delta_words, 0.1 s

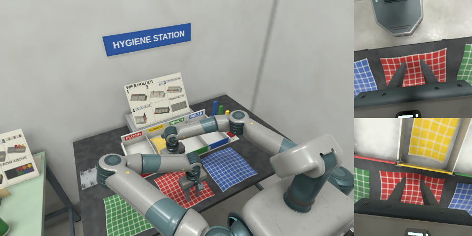R -52 944 774, 0 100 0, 89 0 46, 47. L 45 944 591, 0 100 0, -88 0 -47, 47. Base. Camera 982, -2 60 80, 100 4 0

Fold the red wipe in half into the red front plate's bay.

R down 3 tipaway 0 L down 3 near 1 B500500500
